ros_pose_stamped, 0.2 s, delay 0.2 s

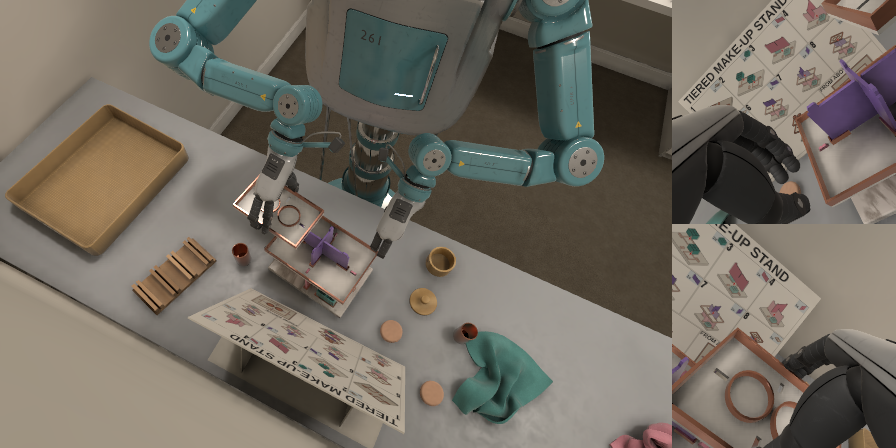R 437 -125 261, 1 3 -100, 96 -27 0, 96, tips 15 -9 124, 24 104 125, 6 102 126. L 409 104 199, 3 0 -100, -99 12 -3, 21, tips 15 -29 125, 24 -65 125, 7 -64 125. Base. Camera 798 73 1009, -43 -9 -90, -31 95 6
right_pose: {position: {x: 0.4373, y: -0.1245, z: 0.2606}, orientation: {x: -0.798, y: -0.602, z: -0.015, w: 0.009}}
right_gripper: {position: 0.0960}
right_thumb: {thumb_x: 0.0151, thumb_y: -0.0088, thumb_z: 0.1238}
right_index: {index_x: 0.0241, index_y: 0.1036, index_z: 0.1249}
right_middle: {middle_x: 0.0062, middle_y: 0.1019, middle_z: 0.1256}
left_pose: {position: {x: 0.4090, y: 0.1039, z: 0.1987}, orientation: {x: -0.665, y: 0.747, z: -0.012, w: 0.012}}
left_gripper: {position: 0.0206}
left_thumb: {thumb_x: 0.0146, thumb_y: -0.0287, thumb_z: 0.1247}
left_index: {index_x: 0.0241, index_y: -0.0645, index_z: 0.1250}
left_middle: {middle_x: 0.0067, middle_y: -0.0641, middle_z: 0.1253}
base: {forward: 0.0000, left: 0.0000, turn_left: 0.000}

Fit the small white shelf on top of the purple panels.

right_pose: {position: {x: 0.4474, y: -0.0363, z: 0.2550}, orientation: {x: -0.799, y: -0.600, z: -0.028, w: 0.014}}
right_gripper: {position: 0.0818}
right_thumb: {thumb_x: 0.0155, thumb_y: 0.0133, thumb_z: 0.1268}
right_index: {index_x: 0.0229, index_y: 0.0961, index_z: 0.1271}
right_middle: {middle_x: 0.0062, middle_y: 0.0921, middle_z: 0.1263}
left_pose: {position: {x: 0.3792, y: 0.1662, z: 0.1286}, orientation: {x: -0.699, y: 0.715, z: -0.004, w: 0.001}}
left_thumb: {thumb_x: 0.0146, thumb_y: -0.0286, thumb_z: 0.1242}
left_index: {index_x: 0.0242, index_y: -0.0646, index_z: 0.1250}
left_middle: {middle_x: 0.0063, middle_y: -0.0648, middle_z: 0.1249}
base: {forward: 0.0000, left: -0.0001, turn_left: 0.000}
